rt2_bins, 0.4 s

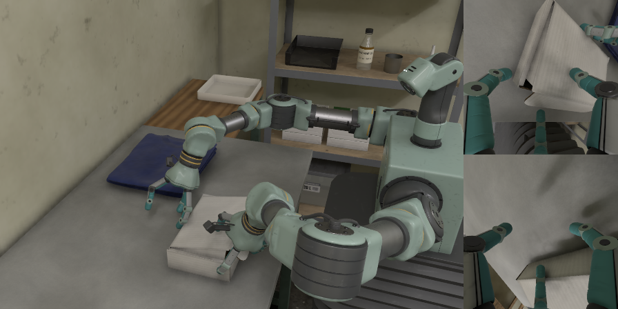R 636 127 907, 27 36 -90, -87 -30 -38, 103, tips 0 -60 146, 52 30 147, -52 30 146. L 420 234 930, 42 -30 -85, 72 -46 52, 103, tips 0 60 147, 52 -30 147, -51 -29 147. Base. Camera 170 1005 1657, 27 -82 -50, -95 -32 1

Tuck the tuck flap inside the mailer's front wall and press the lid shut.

0 128 128 128 128 128 128 66 128 128 128 128 128 128 128 129 128 138 128 127 127 122 128 68 128 128 128 128 128 128 127 128 127 128 128 128
